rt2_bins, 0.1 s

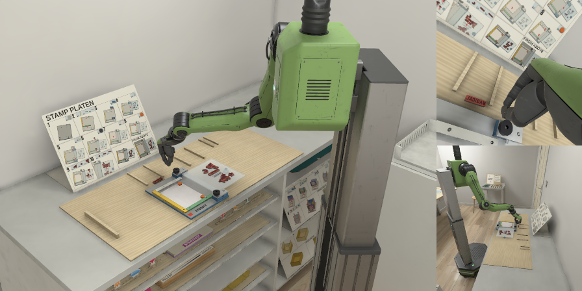R 449 -462 77, -5 1 -100, 59 -80 -4, 0, tips 16 39 122, 17 51 121, 6 43 73, -10 40 65. Base. Camera 305 1175 1067, -2 -87 -49, -100 2 2

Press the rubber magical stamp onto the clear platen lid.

0 132 127 127 124 126 138 235 128 128 128 128 128 128 128 128 128 128 128 128 128 128 128
